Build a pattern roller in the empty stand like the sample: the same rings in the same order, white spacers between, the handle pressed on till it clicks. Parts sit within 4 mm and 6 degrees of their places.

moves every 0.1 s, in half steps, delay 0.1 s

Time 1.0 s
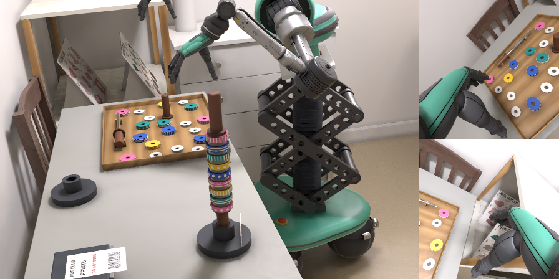C525 R443595736500600500400500508096t515488623i521606624m504606625r487607622l472604602e490570813 L476620621501600501600499493096t515512623i521394624m504394625r487393622l472396602e563625620

hold
B500503500
B500511502
B500523504
R500500493 B500535505
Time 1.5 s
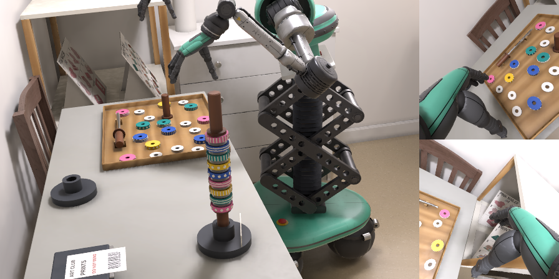C525 R443595734500600499400500508096t515488623i521606624m504606625r487607622l472604602e490570811 L477619619501600500600499493096t515512623i521394624m504394625r487393622l472396602e563625619

B501544506
B501550507
B501553508
B500554508
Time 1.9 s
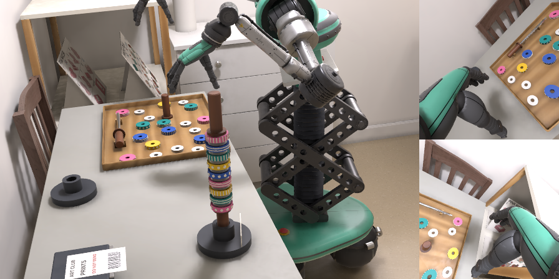C525 R441596712500600500400500506096t515488623i521606624m504606625r487607622l472604602e487570794 L477620598501600501600499495096t515512623i521394624m504394625r487393622l472396602e564625602

B500551508
B500546507
B500538506
B500529504
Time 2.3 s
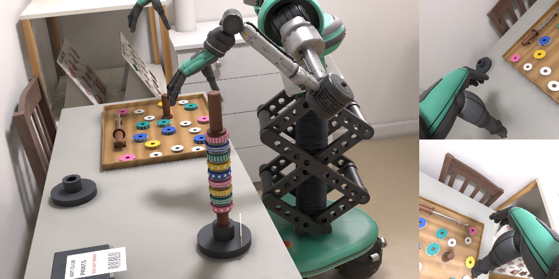C525 R441595689500600500400500504096t515488623i521606624m504606625r487607622l472604602e485570771 L479620576501600501600499497096t515512623i521394624m504394625r487393622l472396602e565625581

B500517503
hold
hold
hold
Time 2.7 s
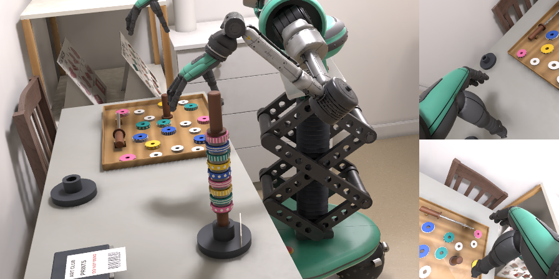C525 R440595682500600500400500503096t515488623i521606624m504606625r487607622l472604602e484570762 L479620569501600501600499497096t515512623i521394624m504394625r487393622l472396602e566625573

hold
hold
hold
R502488501e504484501 L503490500e489504505
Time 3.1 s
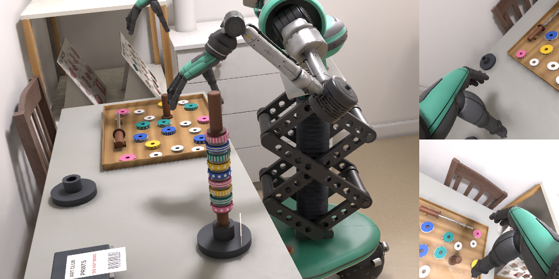C525 R440595683500600500400500503096t515488623i521606624m504606625r487607622l472604602e484570762 L479620570501600501600499497096t515512623i521394624m504394625r487393622l472396602e566625573

R503470502e513460502 L503470502e478500507
R503452502500500503500e520440502 L502454501500500503500e471488509
R504450501e520436499 L503450500e474478509
R500454500500500500500e520442499 L501456498500500500500e479474509
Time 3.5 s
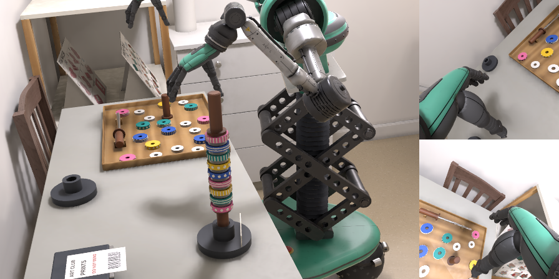C525 R441589683499600500400499503096t515488623i521606624m504606625r487607622l472604602e486563762 L479613570500600501600500497096t515512623i521394624m504394625r487393622l472396602e562625574

R497470500e514454500 L500468500e483476510
R494490501e507474500 L497486500500500497500e485492511
L497500500e488504506
hold
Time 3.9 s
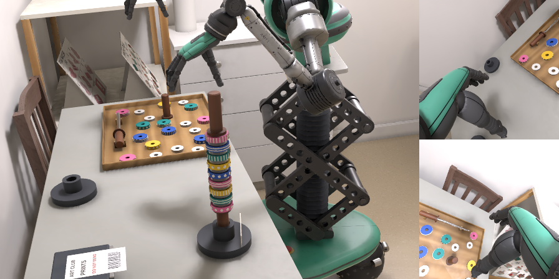C525 R440584683500600500400500503096t515488623i521606624m504606625r487607622l472604602e489554762 L480608570501600501600499497096t515512623i521394624m504394625r487393622l472396602e558620576

R500500500
R501496498500500500500
hold
R502498501 E493501
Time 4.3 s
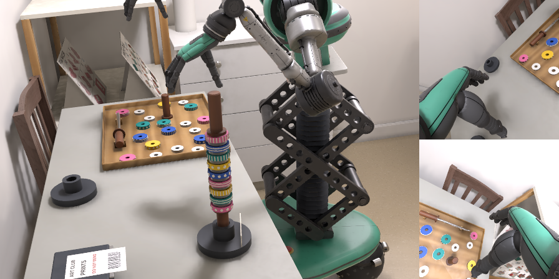C525 R440584683500600500400500503096t515488623i521606624m504606625r487607622l472604602e489554762 L479608570501600501600499497096t515512623i521394624m504394625r487393622l472396602e557621576

E473504
E448508
E432510
E438509
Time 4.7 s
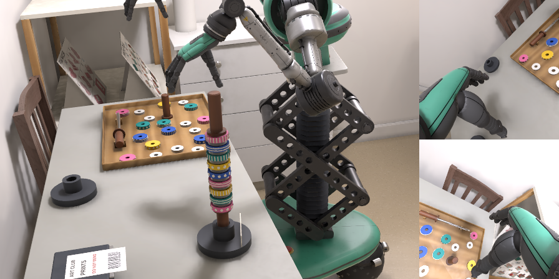C525 R440584683500600500400500503096t515488623i521606624m504606625r487607622l472604602e489554762 L479608570501600501600499497096t515512623i521394624m504394625r487393622l472396602e558621577

hold
hold
hold
hold
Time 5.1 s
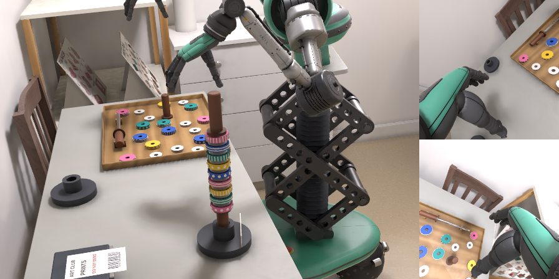C525 R440584683500600500400500503096t515488623i521606624m504606625r487607622l472604602e489554762 L479608570501600501600499497096t515512623i521394624m504394625r487393622l472396602e558621576

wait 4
Li501500500r500507501l500501501
Li502500500m501500500r500533498l502518507
Lm502500500r502562474l505549500
Li502500500r502556453l507563474
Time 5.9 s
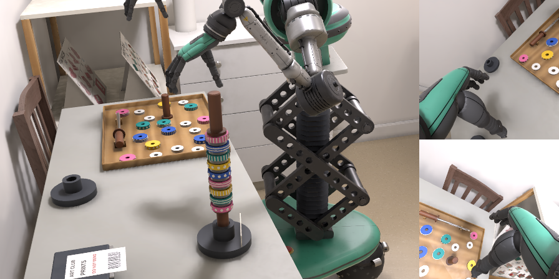C525 R440584683500600500400500503096t515488623i521606624m504606625r487607622l472604602e489554762 L479608570501600501600499497096t515512623i522395624m504394625r487414622l473406607e558621576

Lr503533451l505545454
Lr502508471l503517458
Ll500501479
Ll501500496
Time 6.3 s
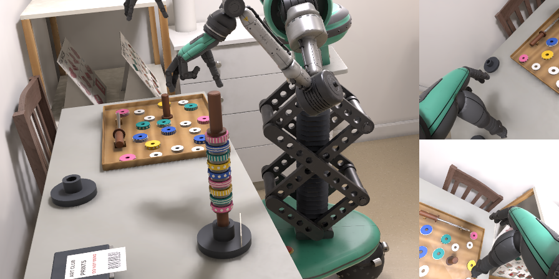C525 R440584683500600500400500503096t515488623i521606624m504606625r487607622l472604602e489554762 L479608570501600501600499497096t515512623i524395624m506394625r490461571l478461564e558621576

R506506508501500498500 L497502503t500495501i500508501m500505500r500499496l501500498
R519520525502502492500 L493506508t500490501i500514501m500511500e509496499
R533536547502502488500 L484514516t500489501i500514501m500512500l500499498e516492497
R546550565504504482500 L478520522t500487500i500511500m500512500e518492495
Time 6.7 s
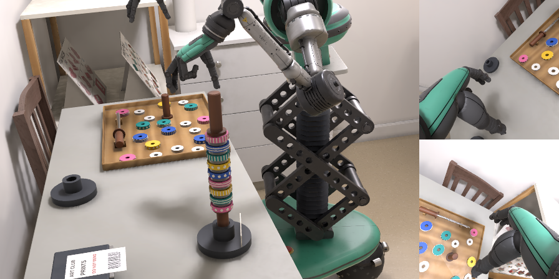C525 R443587686503600501400503504096t515488623i521606624m504606625r487607622l472604602e489555764 L478609571501600501600499497087t515505624i524405626m506401625r490460567l479461560e558621576

R552560578505504478500 L474528527500498500500t500488500i500511500m500512500e511498499
R556564581506504477500 L469532530t500487500i500511500m500512500e504504501
R556564581506504477500 L464534532501498503500t500488500i500509500m500512500e499504502
R557566582506506477500 L464534534t500495500m500505500e496502501
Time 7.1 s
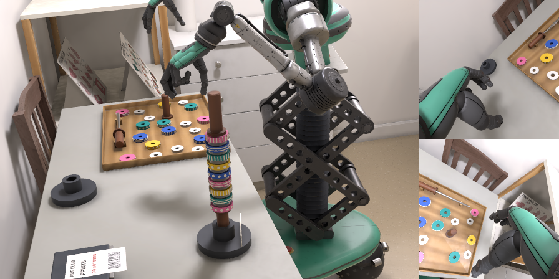C525 R454599701517598503402517507096t515488623i521606624m504606625r487607622l472604602e492560777 L473615576501600501600499498058t515490624i524419626m506416625r490460566l479461560e560620576

R557566582507506479500 L463534536t500497500m500505500
R557566582505506478500 L463532536500498500500i500502500m500501500
R556566581506504477500 L463532536t500488499i499507499m500507499r500500498l500500498e485504501
R556566581506506477500 L463532536499496502500t500498500i500501500m501501500r500500499l500501500e482508505
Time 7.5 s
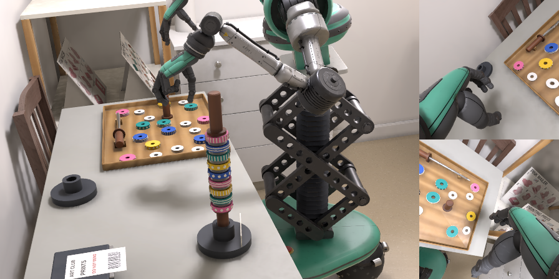C525 R466612718532595505406531512096t515488623i521606624m504606625r487607622l472604602e499568791 L465622584501600501600499499049t515486624i524423626m506421625r490460566l479461560e559620575

R556566581506506477500 L462532538i500499500e480504502
R557566582506506477500 L464530539497498501500r500500501l500500501e480496498
R557564582505506478500 L462528538497498501500t500502500i500498500m500499500
R557564582505506478500 L462526540497496501500
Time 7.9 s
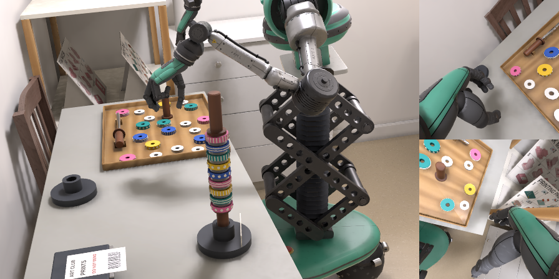C525 R478625734547588507412545517096t515488623i521606624m504606625r487607622l472604602e511574803 L457629591501600500600499501046t515484624i524424625m507423625r490460566l479461560e555620575

R557568582505508478500 L462526540497496501500
R557568582505508478500 L462524540496498501500
R558570580504508480500 L462524540496498501500
R562572575502508480500 L461522542496496501500
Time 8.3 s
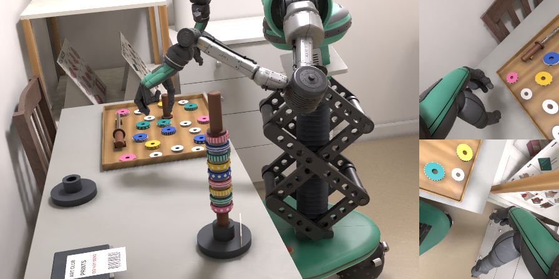C525 R491639751560580506421557523096t515488623i521606624m504606625r487607622l472604602e526579813 L449634599501600497600499503046t515484624i524423625m507422625r490460566l479461560e548617574

R563574571502508482500 L460522544496496501500
R564576567503508484500 L460520544496496501500
R566580563502508486500 L460518544496496501500
R567584558502508486500 L460516544496496501500
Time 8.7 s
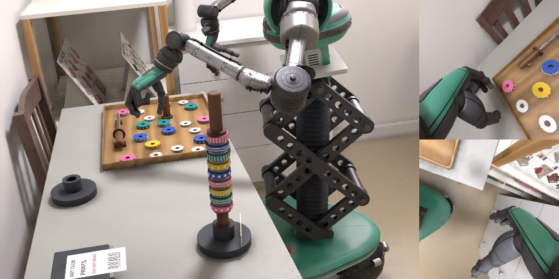C525 R504654765569572503430566528096t515488623i521606624m504606625r487607622l472604602e541582818 L441639608501600494600499506046t515484624i524423625m507422625r490460566l479461560e539617576

R569586552502510488500 L460516546493496502500
R569586546501510492500 L460516546491496501500
R570588542500510494500 L460514546492496499500
R572590536501508496500 L460512546494496500500
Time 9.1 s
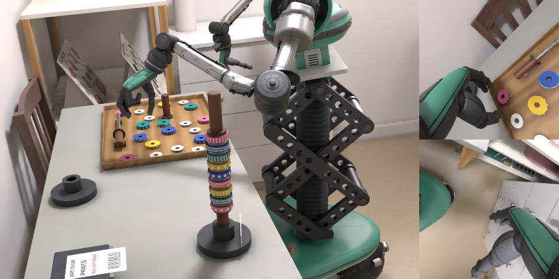C525 R518671774575566498438571532096t515488623i521606624m504606625r487607622l472604602e551582819 L433642617501599489600500508046t515484624i524423625m507422625r490460566l479461560e528621582

R572592530501508496500 L460512546494496500500
R572592524501510498500 L460514546492496499500
R572592517500510500500 L460516546492496499500
R573594513499510504500 L460518546491496501500
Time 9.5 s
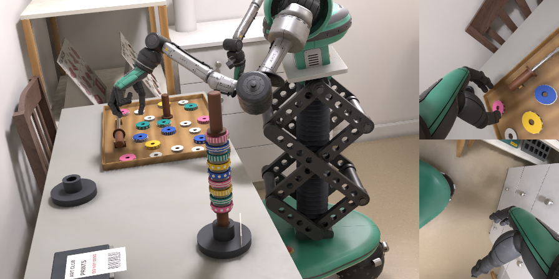C525 R532690780577564493442573537096t515488623i521606624m504606625r487607622l472604602e554583819 L425645627502599483599500511046t515484624i524423625m507422625r490460566l479461560e517624592

R573594507499508504500 L462520545491496501500
R573594503498508506500 L463524543494496500500
R570594498498508506500 L464528541494496500500
R571594496499510508500 L467532538494496500500
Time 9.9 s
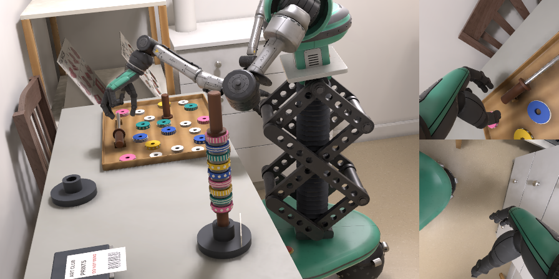C525 R547710781575566488443572540096t515488623i521606624m504606625r487607622l472604602e551588818 L417649635503598478599500514046t515484624i524423625m507422625r490460566l479461560e509625601

R571594494499510508500 L472536533494498500500
R571592494499510508500 L479536525496498501500
R564584496500508506500 L487532515
R552566496500506506500 L494526506
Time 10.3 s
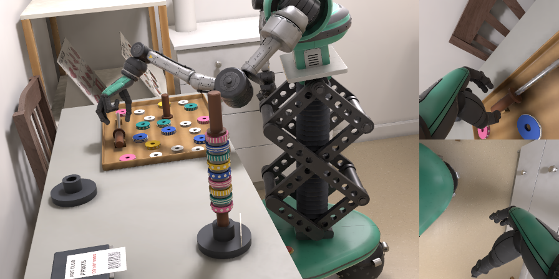C525 R561729780571569483443570543096t515488623i521606624m504606625r487607622l472604602e546600815 L412657641504597474599500516046t515484624i524423625m507422625r490460566l479461560e504625610

R532542498501504504500 L497518501500500500500
R513520498 L500510500
hold
hold
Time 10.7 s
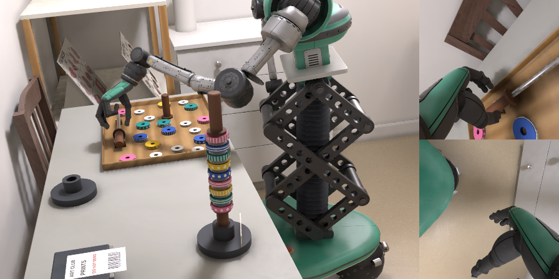C525 R567737779569570481442568545096t515488623i521606624m504606625r487607622l472604602e545609812 L411660642504597474599500516046t515484624i524423625m507422625r490460566l479461560e504626611

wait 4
R501498503
hold
hold
hold
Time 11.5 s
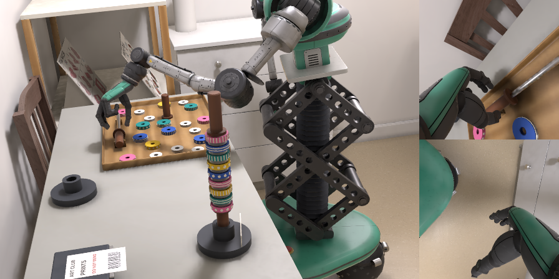C525 R567737780569570481442568545096t515488623i521606624m504606625r487607622l472604602e545609812 L412660642504597474599500516046t515484624i524423625m507422625r490460566l479461560e504626611

L503520503t500495500i500505500m500505500
L506540508
L506546508t500495500i500505500m500505500
L501536503t500496500i500505500m500505500
L500524500t500496500i500505500m500505500
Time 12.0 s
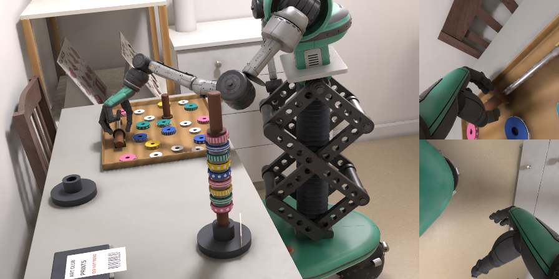C525 R567737780569570481442568545096t515488623i521606624m504606625r487607622l472604602e545609812 L412666643504596474599500516037t515480624i523427625m506427625r490460566l479461560e506628612

L500514500t500496500i500505500m500505500
L500506500t500496500i500505500m500505500
Lt500496500i501500500m500505500
Lt500496500i500499500m500502500
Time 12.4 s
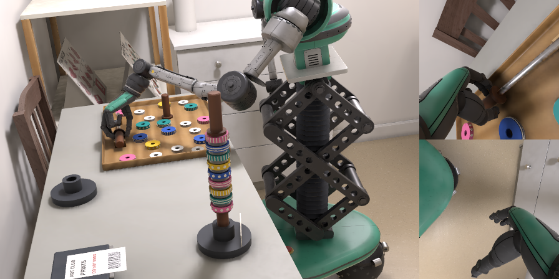C525 R567737780569570481442568545096t515488623i521606624m504606625r487607622l472604602e545609812 L412670643504597474599500516027t515475624i524433626m506433625r490460566l479461560e506629612

Lt500496500m500499500
Lt500496500
Lt500496499i500503499m500504499
Lt501488496i499508498m499509497r500500498l500500498
Lt502479493i499512497m499514495r500500497l501500497
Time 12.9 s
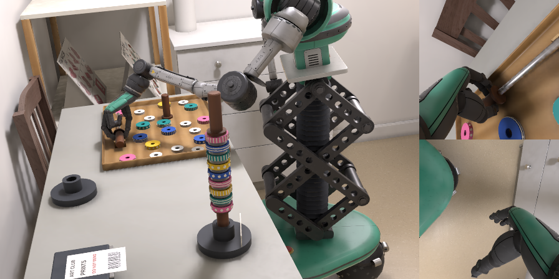C525 R567737780569570481442568545096t515488623i521606624m504606625r487607622l472604602e545609812 L412670643504597474599500516023t515471624i524433625m507433626r490460566l479461560e506629612

Lt502476491i498512496m499514494
Lr500500497l501499497
Li499511497r500500497
Ll500500498
Lr500500497l500500498
hold
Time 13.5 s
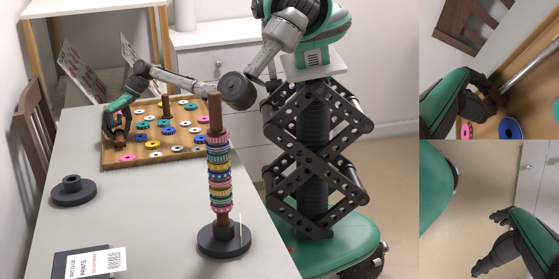C525 R567737780569570481442568545096t515488623i521606624m504606625r487607622l472604602e545609812 L412670643504597474599500516020t515470624i524435625m506435625r490460561l479460555e506629612

Lr500500497l500499498
L501496503
hold
Lr499499499l500499498
hold
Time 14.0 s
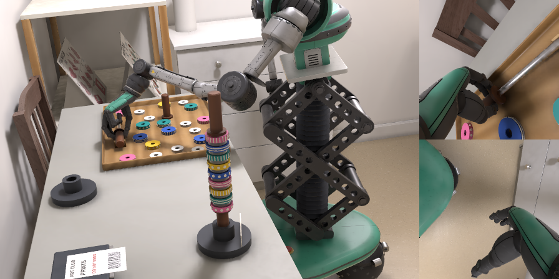C525 R567737780569570481442568545096t515488623i521606624m504606625r487607622l472604602e545609812 L412670643504597474599500516020t515470624i524435625m506435625r491460558l479459553e506629612

hold
L500482500502500501500r500499499
L501466496
L498444487508496501500
L496438473514492502500r500498499
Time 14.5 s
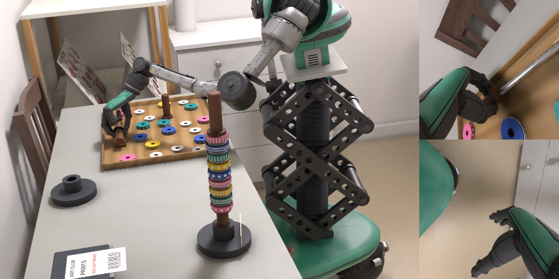C525 R567737780569570481442568545096t515488623i521606624m504606625r487607622l472604602e545609812 L412667643504597475599501516020t516470624i524435625m506435625r490459557l478459551e506628612

L491446457522488505500
L488464446525484506500
L487478437531482508500
L488484433533480509500e523498463
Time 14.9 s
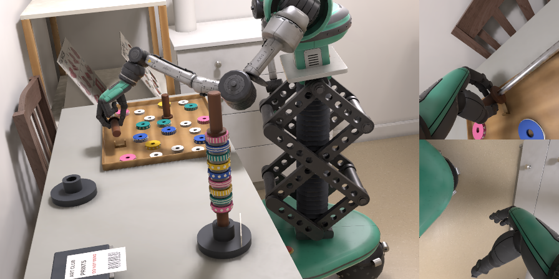C525 R567737780569570481442568545096t515488623i521606624m504606625r487607622l472604602e545609812 L410657636502599488597500524020t516470624i524435625m506435625r490457556l478459551e507627607

L489484431534480511500
L487484431534480513500
L487484431533480515500
L489486431533480515500
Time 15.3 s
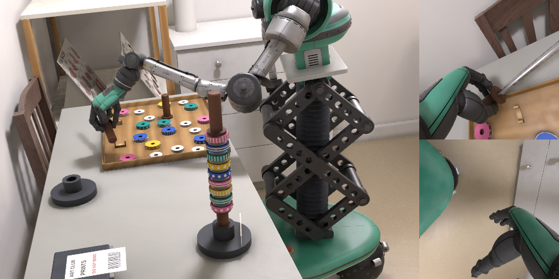C525 R567737780569570481442568545096t515488623i521606624m504606625r487607622l472604602e545609812 L407654623495599512593500537020t516470624i524435625m506435625r490457556l478459551e512627601

L489486431532480517500
L489486431530480518500
L490486434530478518500
L490488434530478518500
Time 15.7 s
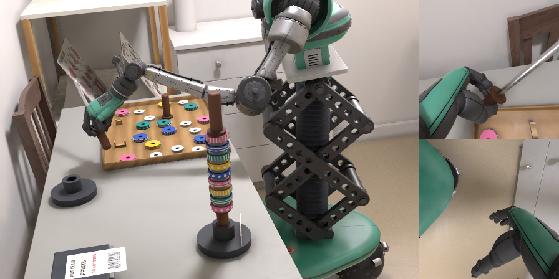C525 R567737780569570481442568545096t515488623i521606624m504606625r487607622l472604602e545609812 L404651610482593532587500550020t516470624i524435625m506435625r490457556l478459551e517628597

L490488434529480520500
L490488434529480522500
L489490436528480524500
L489488436525480525500
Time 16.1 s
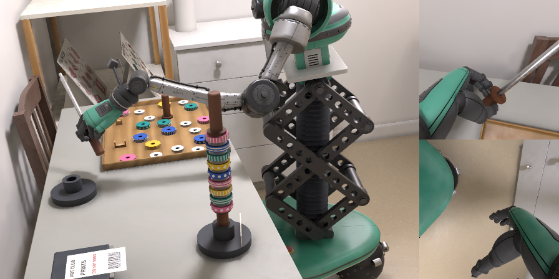C525 R567737780569570481442568545096t515488623i521606624m504606625r487607622l472604602e545609812 L401649597464581546578499562020t515470624i524435625m506435625r490457556l478459551e521630595

L491490436525480525500
L491488436525478525500
L491490436525478527500
L489490437522478528500
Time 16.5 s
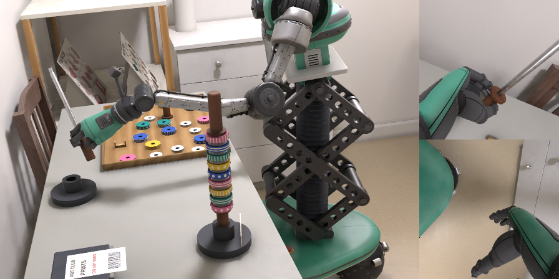C525 R567737780569570481442568545096t515488623i521606624m504606625r487607622l472604602e545609812 L398646584444564553569499573020t515470624i524435625m506435625r490457556l478459551e524632596

L489490437520480528500
L489490437520480528500
L489492442520480528500
L491500449517482526500
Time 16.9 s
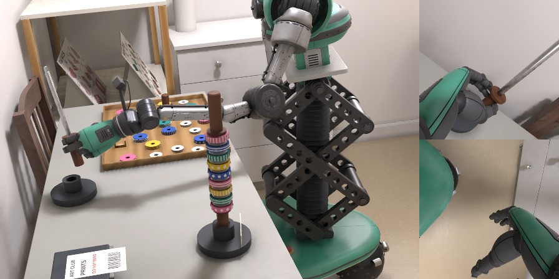C525 R567737780569570481442568545096t515488623i521606624m504606625r487607622l472604602e545609812 L395643571426543552558500582020t515470624i524435625m506435625r490457556l478459551e523633598

L493510462510486520500i498512496m500513495
L496518473506490513500
L497512489
L499504496501498503500
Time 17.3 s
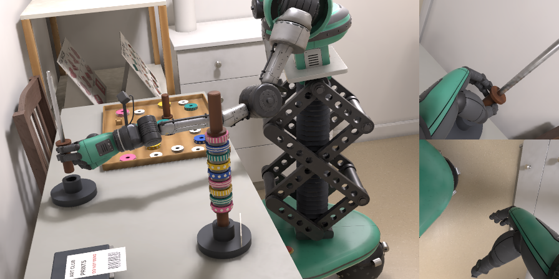C525 R567737780569570481442568545096t515488623i521606624m504606625r487607622l472604602e545609812 L393645563416527548549500587020t515470624i524435625m507435625r490457556l478459551e521632599

hold
hold
hold
L502500501501500498500
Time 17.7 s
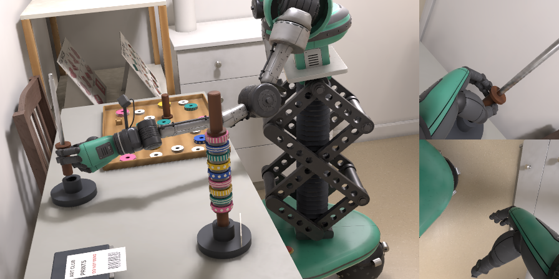C525 R567737780569570481442568545096t515488623i521606624m504606625r487607622l472604602e545609812 L393645562416526547548500587020t515470624i523435625m507435625r490457556l478459551e521632599

L506502500501500496500
L509504499
L507508498
L503510499
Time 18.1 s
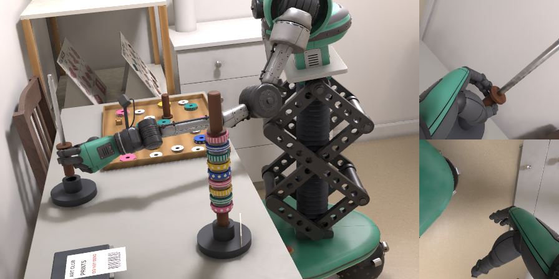C525 R567737780569570481442568545096t515488623i521606624m504606625r487607622l472604602e545609812 L394646562416527547548498587020t515470624i523435625m507435625r490457556l478459551e521633599

L500510500
L499510502
L499510502
L500510500
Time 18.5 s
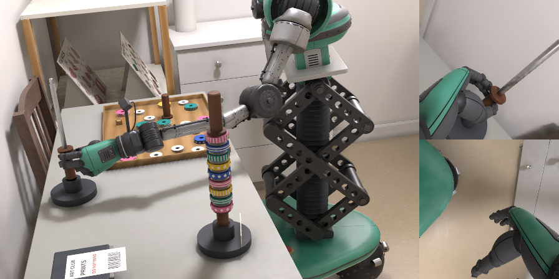C525 R567737780569570481442568545096t515488623i521606624m504606625r487607622l472604602e545609812 L394649562416527547548498587020t515470624i523435625m507435625r490457556l478459551e521633599

L501510498
L502510501
L502510501
L502512501
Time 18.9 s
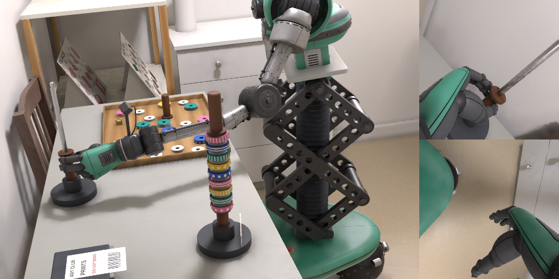C525 R567737780569570481442568545096t515488623i521606624m504606625r487607622l472604602e545609812 L394651562416527547548498587020t515470624i523435625m507435625r490457556l478459551e521633600

L500510500
L500510500
L500510500
L500512500
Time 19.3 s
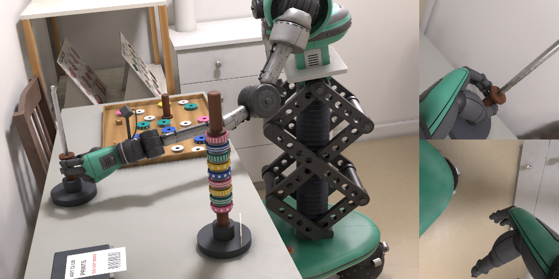C525 R567737780569570481442568545096t515488623i521606624m504606625r487607622l472604602e545609812 L394653562416527547548498587020t515470624i523435625m507435625r490457556l478459551e520633600

L500510500
L500510500
L502510501
L502510501
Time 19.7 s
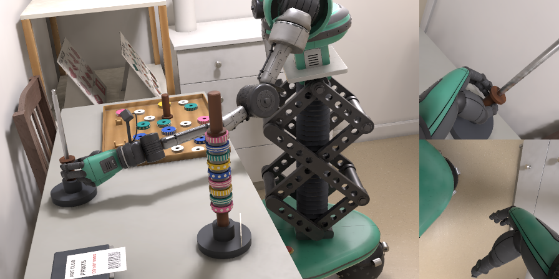C525 R567737780569570481442568545096t515488623i521606624m504606625r487607622l472604602e545609812 L394656562416527547548498587020t515470624i523435625m507435625r490457556l478459551e519633601

L500510500
L500512500
L500512500
L501510498
